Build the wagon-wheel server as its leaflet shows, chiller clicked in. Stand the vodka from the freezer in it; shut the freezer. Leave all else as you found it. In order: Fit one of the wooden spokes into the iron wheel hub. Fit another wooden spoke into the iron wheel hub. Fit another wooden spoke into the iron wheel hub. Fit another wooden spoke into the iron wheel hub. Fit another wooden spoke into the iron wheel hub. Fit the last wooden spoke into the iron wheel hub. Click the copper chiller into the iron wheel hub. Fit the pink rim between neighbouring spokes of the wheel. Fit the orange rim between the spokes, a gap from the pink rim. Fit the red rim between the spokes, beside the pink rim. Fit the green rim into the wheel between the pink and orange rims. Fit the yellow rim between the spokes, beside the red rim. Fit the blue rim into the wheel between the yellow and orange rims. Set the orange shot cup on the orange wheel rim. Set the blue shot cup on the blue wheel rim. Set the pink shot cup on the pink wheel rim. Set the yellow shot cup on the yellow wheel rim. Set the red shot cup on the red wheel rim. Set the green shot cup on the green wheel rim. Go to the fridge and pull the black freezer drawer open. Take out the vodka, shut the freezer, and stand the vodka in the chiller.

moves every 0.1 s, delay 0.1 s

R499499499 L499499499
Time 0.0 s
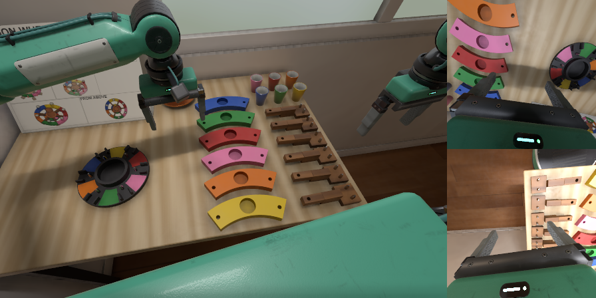C553 R594589333500600500404500474110e650516260 L473594341500600500404500474110e387548306 E484553

B499496498
B496487492
B492475485
R504500498 B487464477
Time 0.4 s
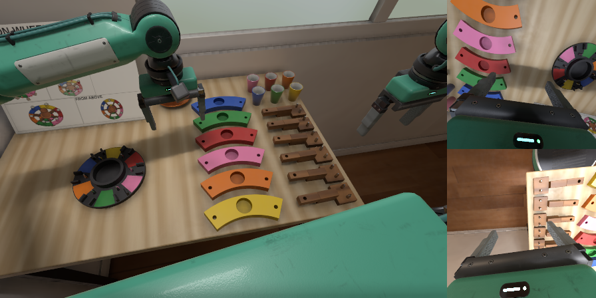C553 R595588333501600500404500474110e651516261 L474594341500600499404500474110e387548305 E484553

B484454471
B481447467
B480442464
B479441463
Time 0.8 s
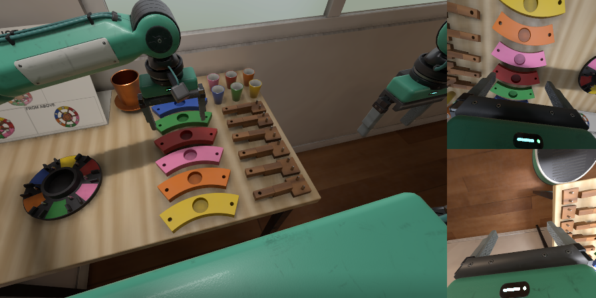C553 R594589333500600500404500474110e647516262 L473593341500600499404500474110e383548304 E484553

B480442464
B481446466
B483453470
B486461475
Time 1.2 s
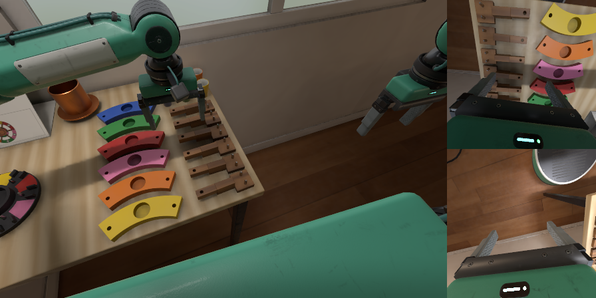C553 R594589333500600500404500474110e646516262 L473593341499600499404499474110e383548305 E484553

B490472482
B495485490
L497500499
hold
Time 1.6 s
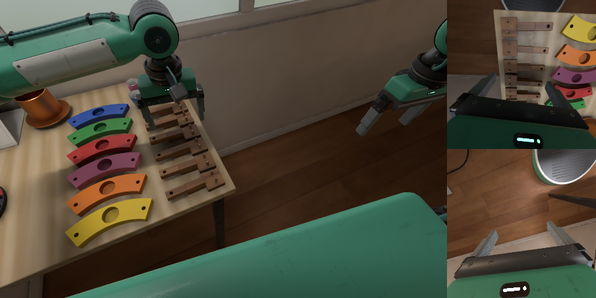C553 R593589333499600500404499474110e649516261 L472593341499600499404499474110e385548306 E484553

hold
hold
hold
hold
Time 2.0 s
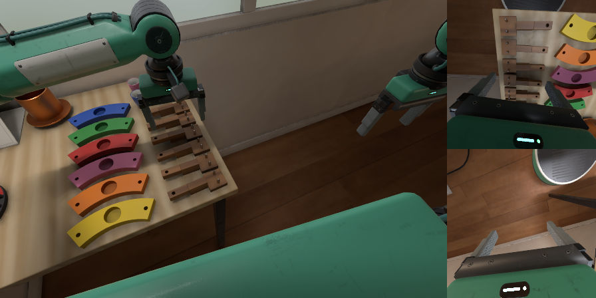C553 R594589333500600500404500474110e650516260 L473594341500600499404499474110e387548306 E484553

hold
hold
E507500
E528498
